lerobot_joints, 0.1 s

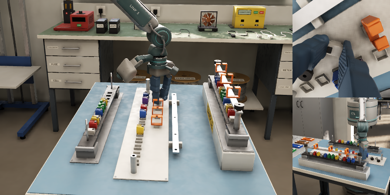R joints -30 89 46 0 45 -113, 637 350 17, -1 -1 -100, -60 -80 1, 21. Torso joints 478. Base. Camera 875 -800 504, -22 90 -38, 97 24 1
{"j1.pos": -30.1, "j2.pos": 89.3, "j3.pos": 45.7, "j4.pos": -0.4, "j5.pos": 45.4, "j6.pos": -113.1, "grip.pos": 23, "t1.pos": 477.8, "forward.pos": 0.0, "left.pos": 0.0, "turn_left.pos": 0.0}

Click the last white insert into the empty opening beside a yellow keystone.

{"j1.pos": -30.0, "j2.pos": 87.9, "j3.pos": 48.0, "j4.pos": -0.3, "j5.pos": 44.5, "j6.pos": -113.0, "grip.pos": 0, "t1.pos": 477.8, "forward.pos": 0.0, "left.pos": -0.1, "turn_left.pos": 0.0}
